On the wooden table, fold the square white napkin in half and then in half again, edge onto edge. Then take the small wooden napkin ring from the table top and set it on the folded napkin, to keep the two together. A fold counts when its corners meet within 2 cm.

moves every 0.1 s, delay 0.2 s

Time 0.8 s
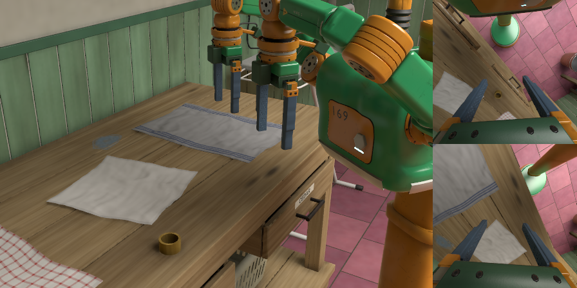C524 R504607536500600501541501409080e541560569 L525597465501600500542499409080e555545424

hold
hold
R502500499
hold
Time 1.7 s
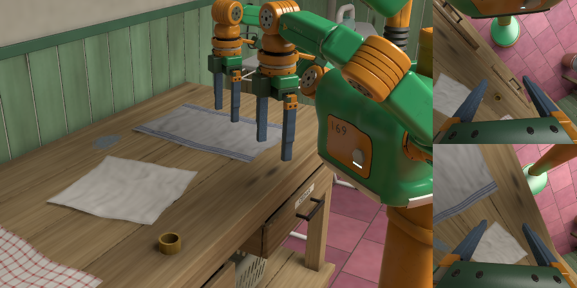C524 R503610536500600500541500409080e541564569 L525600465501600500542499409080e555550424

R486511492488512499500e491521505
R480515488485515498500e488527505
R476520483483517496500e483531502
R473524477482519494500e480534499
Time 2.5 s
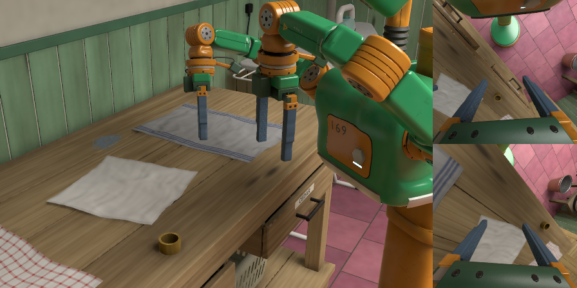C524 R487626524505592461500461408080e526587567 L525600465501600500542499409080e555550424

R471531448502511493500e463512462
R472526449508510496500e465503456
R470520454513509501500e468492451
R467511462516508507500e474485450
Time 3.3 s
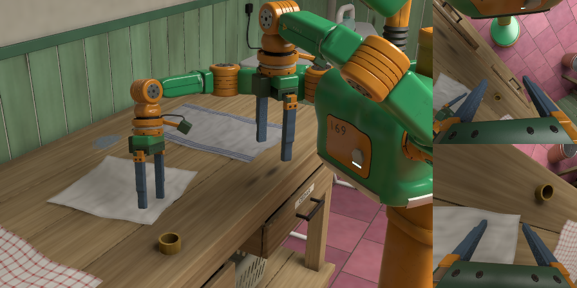C524 R461644490499597476472477407080e503588534 L525600465501600500542499409080e555550424

R460481508517506520500e501485464
R467482510515505518500e503491472
R475484510512503514500e504495478
R483487508509502510500
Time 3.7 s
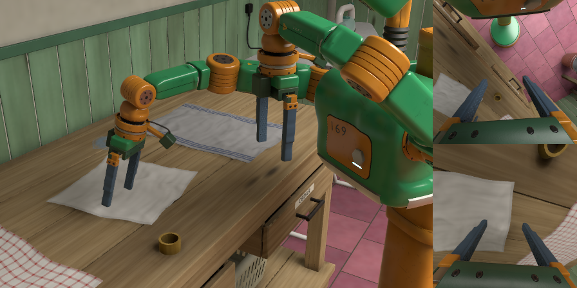C524 R442636490468595507466496406080e502578515 L525600465501600500542499409080e555550425

R491491504505501507500
R498496502
R501498501
hold
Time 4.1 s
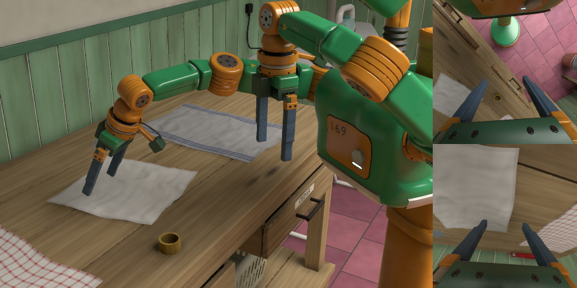C524 R435631492457588518464501407080e503577511 L525600465501600500542499409080e555550425

hold
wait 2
R504500500
R505499500
hold
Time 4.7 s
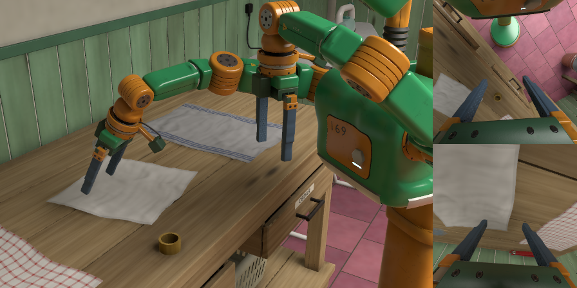C524 R435631493457588518464501407080e503577511 L525600465501600500542499409080e555550424

hold
R503500500
hold
R502501500
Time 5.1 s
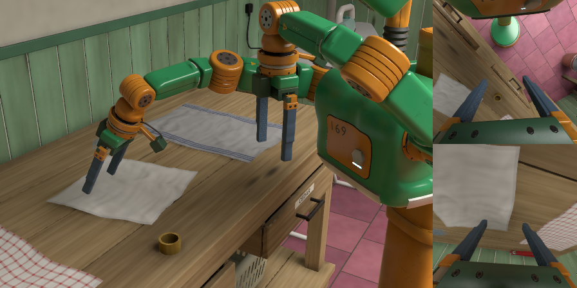C524 R435631493457588518464501407080e503577512 L525600465501600500542499409080e555550424

R501505500
R499511500501500501500
R496519501502500503500
R494524501502500504500
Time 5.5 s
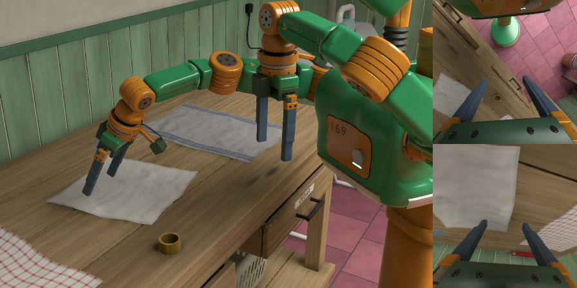C524 R435633493456588518464502407080e503578512 L525600465501600500542499409080e555550424

R493527501501500504500
R494526501501500504500
R496520501501499504500
R498512501
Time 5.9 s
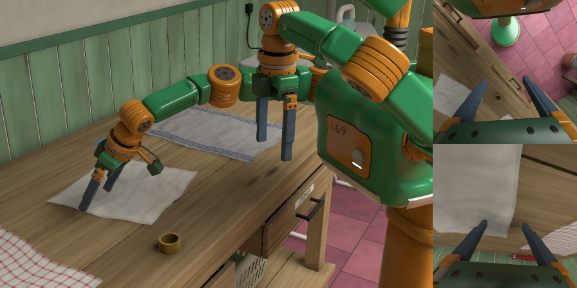C524 R431644493452585520464502407080e503585509 L525600465501600500542499409080e555550425

R500505500
hold
hold
hold
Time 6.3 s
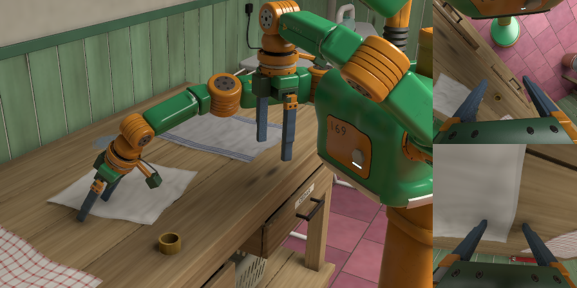C524 R430648493450584520464502407080e503588508 L525600465501600500542499409080e555550425

hold
R503502500
R502504500
R502499500
hold
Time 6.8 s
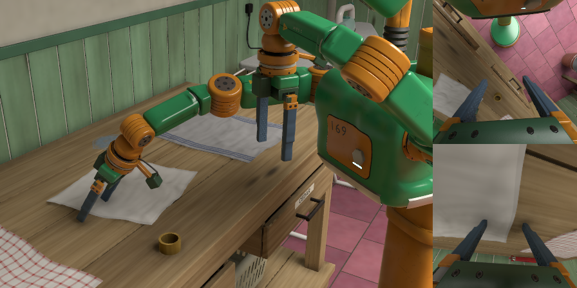C524 R430648493450584521465502406080e503588507 L526600465501600500542499409080e555550425

hold
hold
hold
hold
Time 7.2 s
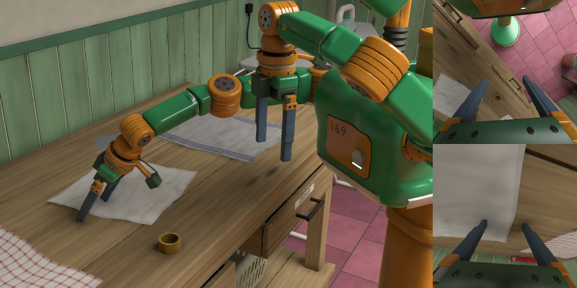C524 R430648493450584520465502407080e503588508 L525600465501600500542499409080e555550425

hold
R503501500
R503502500
R503503500
hold
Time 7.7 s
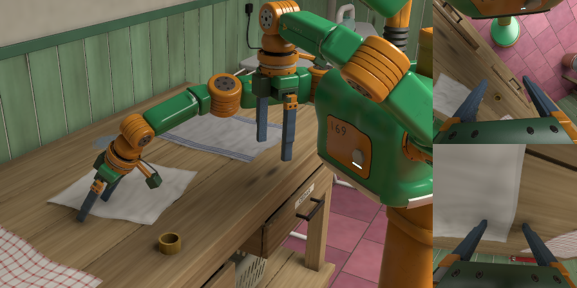C524 R430648493450584520465502407080e503588508 L525600465501600500542499409080e555550425

hold
R502503501
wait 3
R502504501500501500500
R502504501500501500490
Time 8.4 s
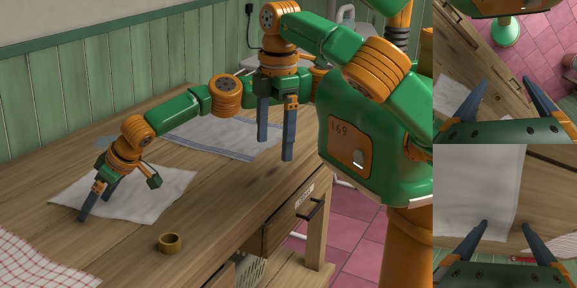C524 R430648493450584521465502406080e503588508 L525600465501600500542499409080e555550424

R502503501
R501503500499500499490
R501503500
R501503499499500500491
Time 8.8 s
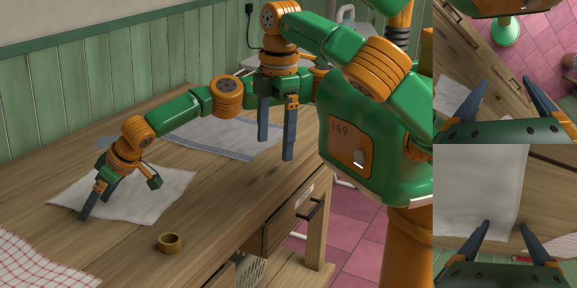C524 R430648493450583522464503407062e503589507 L526600465501600500542499409080e555550425

hold
R501503499499500500490
hold
R501503499499500500490
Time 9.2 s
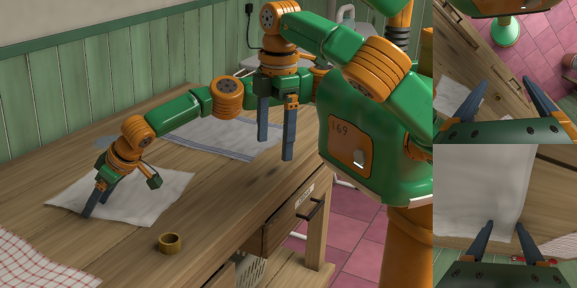C524 R431648494450584522464503407043e504589506 L526600465501600500542499409080e555550425

hold
R501504499499500499490
hold
R501503499499500500490
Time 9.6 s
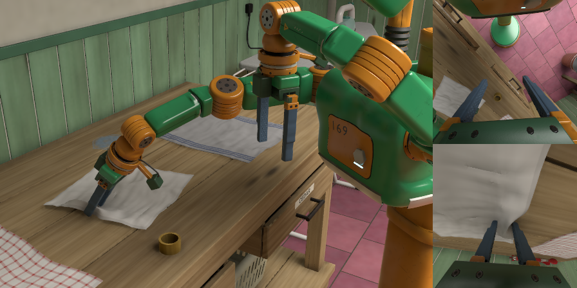C524 R431648494450584522464503407024e504589506 L526600465501600500542499409080e555550424

R501503499499500500490
R501503499499500500493
hold
hold
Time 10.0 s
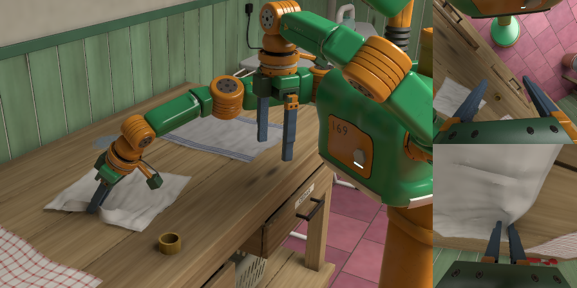C524 R430648493450584522464503407007e503589506 L525600465501600500542499409080e555550424

R501504500
hold
R501503500
hold
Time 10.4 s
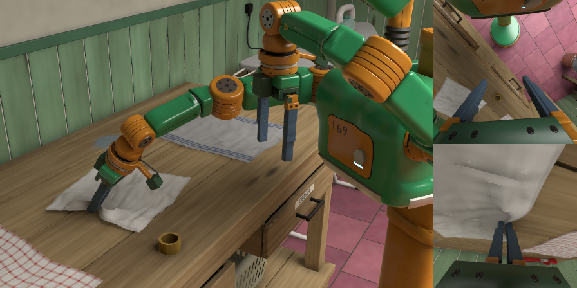C524 R430648493449583522464502407006e504589506 L526600465501600500542499409080e555550425

R501504500
hold
hold
R501504500500499499500
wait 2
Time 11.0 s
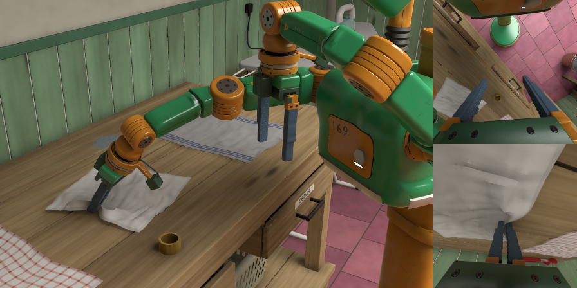C524 R430648493450584522464503407006e504589506 L526600465501600500542499409080e555550425

hold
R501496502
R503491504499500499500
R505482509498500499495
R508474513
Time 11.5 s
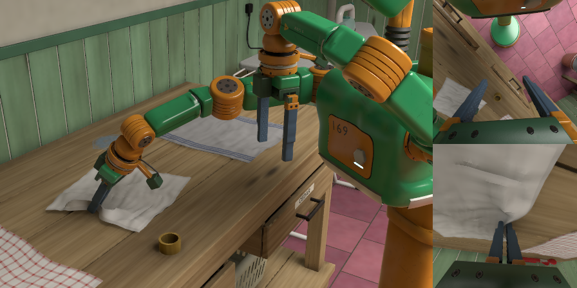C524 R430647493450584521465503406005e503587508 L525600465501600500542499409080e555550425

R511472519499500499500
R512475523
R512482527500500499500
R513488530500500499500
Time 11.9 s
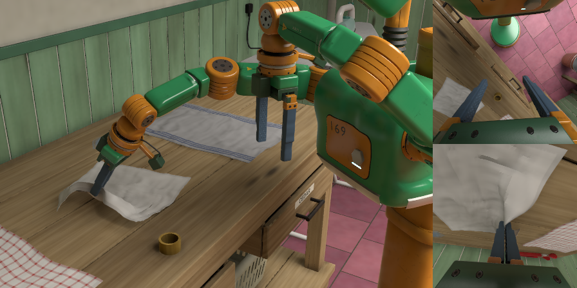C524 R433637500451585519465501406002e502579522 L525600465501600500542499409080e555550424

R513493531500500498500
R514498532
R514504531e509500528
R513509530500500499500e510501526
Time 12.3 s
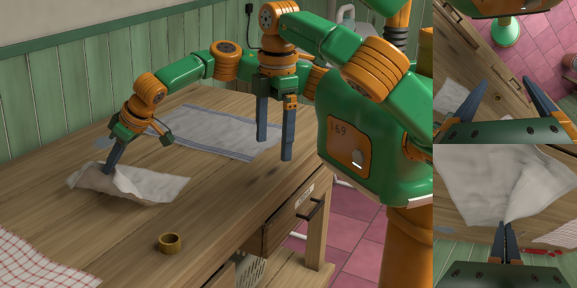C524 R437633512452586518465501406002e505576537 L525600465501600500542499409080e555550424

R512515528
R511519525500501498500
R509520520
R507519514500500499500
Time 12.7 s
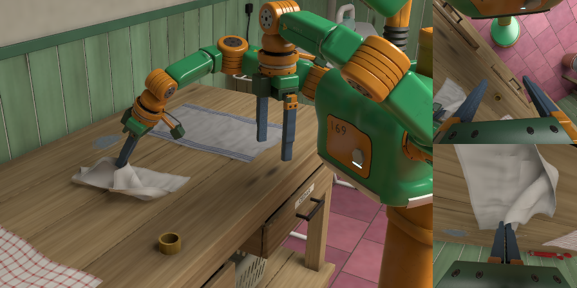C524 R442638525453587518465501406002e509578547 L525600465501600500542499409080e555550424

R505515509
R504510505500500499500
R503504502
hold
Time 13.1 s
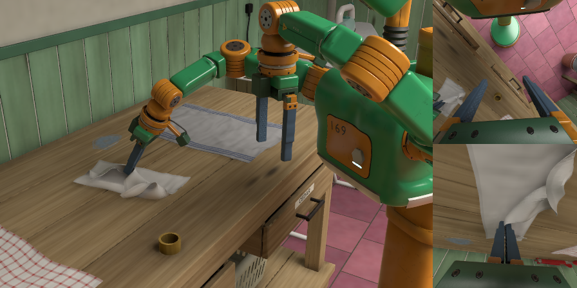C524 R444645530455587518465501406002e510580550 L525600465501600500542499409080e555550424

hold
hold
hold
R501499499
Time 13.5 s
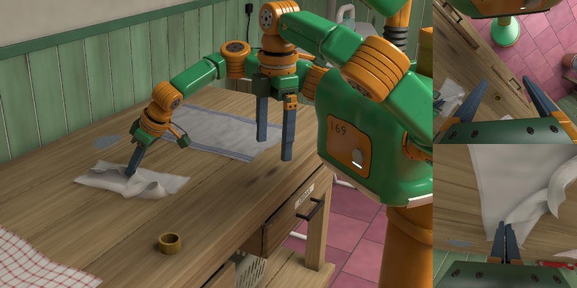C524 R444646531456588518465501406002e510580550 L525600465501600500542499409080e555550424

R500499499
hold
hold
hold
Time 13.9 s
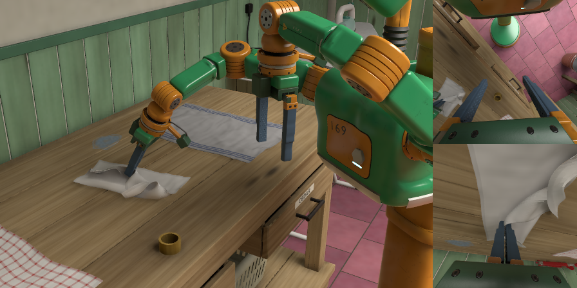C524 R444646531456588518465502406002e510580550 L525600465501600500542499409080e555550424

R502499500500500500513
R502499500500500500528
hold
R501500499500500500510
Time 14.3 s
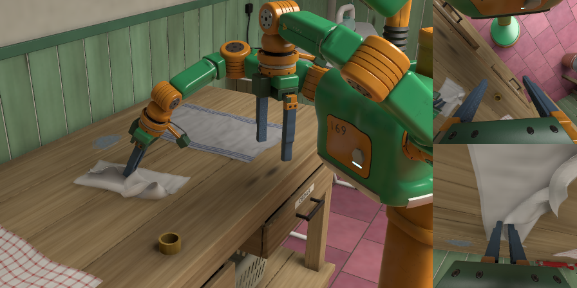C524 R444646531456588518465502406030e510580550 L525600465501600500542499409080e555550424

hold
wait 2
R502498500
R502495500
R501492499
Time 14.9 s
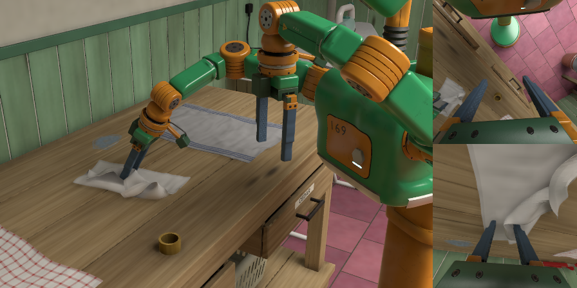C524 R444646531456588518465502406040e510580550 L525600465501600500542499409080e555550424

R501486499
R501479499500500500505
R500475497499500498500
R499474494498500496511
